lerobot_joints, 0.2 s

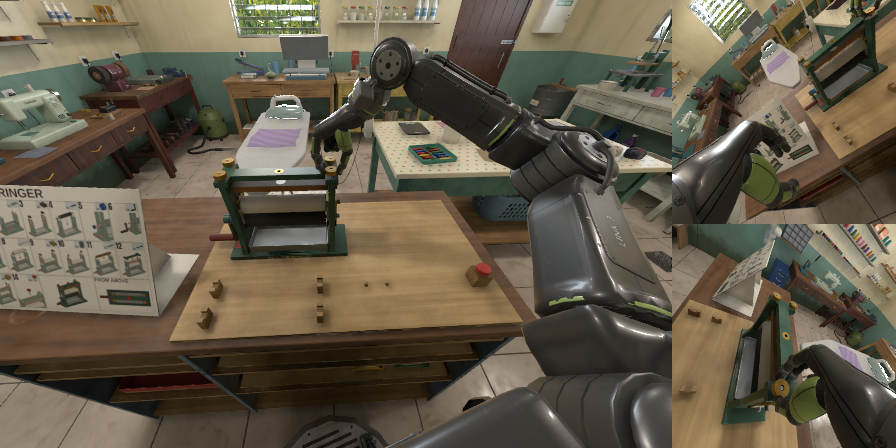R joints 103 44 -77 86 101 -76 -5, 539 -163 281, -1 0 -100, 65 76 -1, 18, tips 13 31 123, 24 65 126, 6 64 124, -10 40 63, -21 40 56. L joints 132 82 -84 119 103 -94 26, 352 331 340, 0 0 -100, -97 26 0, 40, tips 14 -20 124, 24 -74 126, 7 -75 125, -10 -40 66, -22 -40 59. Torso joints 431. Base. Head -18 42. Camera 102 -26 527, 70 -24 -67, -32 -95 0
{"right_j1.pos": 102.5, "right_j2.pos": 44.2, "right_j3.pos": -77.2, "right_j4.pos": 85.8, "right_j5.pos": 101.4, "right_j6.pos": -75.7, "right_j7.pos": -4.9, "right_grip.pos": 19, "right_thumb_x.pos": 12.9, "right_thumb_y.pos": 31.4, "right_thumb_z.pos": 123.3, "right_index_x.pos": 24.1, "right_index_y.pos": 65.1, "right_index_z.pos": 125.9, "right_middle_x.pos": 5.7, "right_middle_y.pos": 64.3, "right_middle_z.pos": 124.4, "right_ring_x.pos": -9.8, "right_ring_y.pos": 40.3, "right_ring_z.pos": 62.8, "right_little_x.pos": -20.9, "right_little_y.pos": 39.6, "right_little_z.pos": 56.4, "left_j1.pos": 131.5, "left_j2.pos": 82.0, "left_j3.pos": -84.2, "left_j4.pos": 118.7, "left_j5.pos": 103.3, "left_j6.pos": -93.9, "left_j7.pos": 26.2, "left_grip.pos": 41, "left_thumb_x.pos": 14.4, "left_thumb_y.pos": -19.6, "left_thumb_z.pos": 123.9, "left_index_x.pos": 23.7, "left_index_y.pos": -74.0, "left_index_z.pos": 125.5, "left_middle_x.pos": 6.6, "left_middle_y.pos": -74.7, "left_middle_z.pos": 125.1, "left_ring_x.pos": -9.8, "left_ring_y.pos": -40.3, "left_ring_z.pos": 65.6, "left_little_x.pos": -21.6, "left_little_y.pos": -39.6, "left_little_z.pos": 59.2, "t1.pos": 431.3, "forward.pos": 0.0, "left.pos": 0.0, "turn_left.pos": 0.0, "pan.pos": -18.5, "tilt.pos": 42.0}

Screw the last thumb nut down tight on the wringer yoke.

{"right_j1.pos": 108.0, "right_j2.pos": 44.9, "right_j3.pos": -83.6, "right_j4.pos": 95.3, "right_j5.pos": 86.8, "right_j6.pos": -75.6, "right_j7.pos": 30.2, "right_grip.pos": 4, "right_thumb_x.pos": 17.9, "right_thumb_y.pos": 46.7, "right_thumb_z.pos": 118.3, "right_index_x.pos": 22.1, "right_index_y.pos": 51.4, "right_index_z.pos": 121.8, "right_middle_x.pos": 5.7, "right_middle_y.pos": 54.9, "right_middle_z.pos": 121.4, "right_ring_x.pos": -9.8, "right_ring_y.pos": 40.3, "right_ring_z.pos": 60.1, "right_little_x.pos": -20.7, "right_little_y.pos": 40.0, "right_little_z.pos": 54.9, "left_j1.pos": 131.4, "left_j2.pos": 82.0, "left_j3.pos": -84.2, "left_j4.pos": 118.6, "left_j5.pos": 103.3, "left_j6.pos": -93.9, "left_j7.pos": 26.2, "left_grip.pos": 42, "left_thumb_x.pos": 14.5, "left_thumb_y.pos": -19.4, "left_thumb_z.pos": 123.9, "left_index_x.pos": 23.7, "left_index_y.pos": -73.7, "left_index_z.pos": 125.5, "left_middle_x.pos": 6.6, "left_middle_y.pos": -74.7, "left_middle_z.pos": 125.1, "left_ring_x.pos": -9.8, "left_ring_y.pos": -40.2, "left_ring_z.pos": 65.4, "left_little_x.pos": -21.3, "left_little_y.pos": -39.5, "left_little_z.pos": 58.6, "t1.pos": 431.2, "forward.pos": 0.0, "left.pos": 0.1, "turn_left.pos": 0.0, "pan.pos": -18.5, "tilt.pos": 42.0}
